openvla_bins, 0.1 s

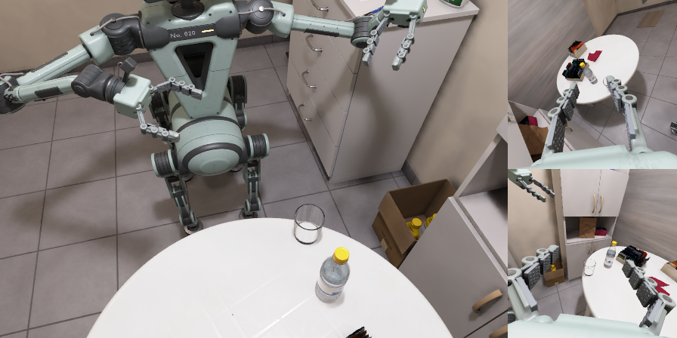R -139 -117 832, 94 33 -5, -30 80 -51, 116. L 293 -250 857, -42 90 -12, -78 -29 55, 56. Camera 1659, -1 -62 -78

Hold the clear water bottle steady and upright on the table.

143 144 131 127 130 131 255 123 147 121 130 127 129 124
